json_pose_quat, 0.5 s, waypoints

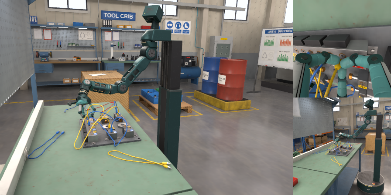R 577 223 920, -15 38 -91, -64 -74 -20, 7, tips 0 -15 137, 5 3 132, -13 7 136. Base. Camera 682 1664 1414, -33 -91 -24, -94 33 2
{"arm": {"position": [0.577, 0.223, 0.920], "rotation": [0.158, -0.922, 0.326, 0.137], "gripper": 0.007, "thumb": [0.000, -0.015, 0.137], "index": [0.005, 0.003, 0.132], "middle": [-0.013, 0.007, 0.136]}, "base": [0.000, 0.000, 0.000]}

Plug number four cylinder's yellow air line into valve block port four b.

{"arm": {"position": [0.576, 0.223, 0.915], "rotation": [0.166, -0.923, 0.323, 0.126], "gripper": 0.000, "thumb": [0.000, -0.005, 0.130], "index": [0.002, -0.001, 0.129], "middle": [0.000, -0.002, 0.126]}}
